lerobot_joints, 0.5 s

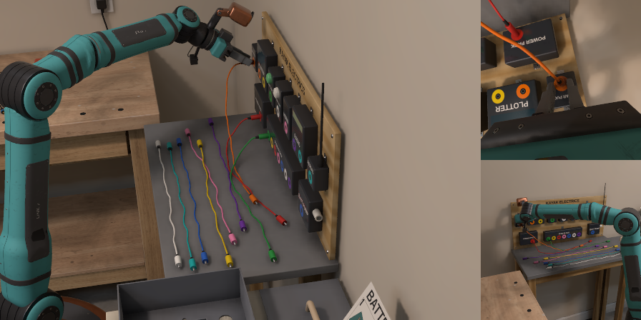R joints -56 8 88 -49 49 65, 624 606 213, 80 18 -57, -21 98 0, 23. Camera 698 -1391 1088, -4 85 -52, 100 3 -3
{"j1.pos": -55.9, "j2.pos": 8.4, "j3.pos": 88.2, "j4.pos": -48.9, "j5.pos": 48.8, "j6.pos": 65.4, "grip.pos": 21}

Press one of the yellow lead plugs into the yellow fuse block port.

{"j1.pos": -56.3, "j2.pos": 8.0, "j3.pos": 87.9, "j4.pos": -48.3, "j5.pos": 50.1, "j6.pos": 65.1, "grip.pos": 20}
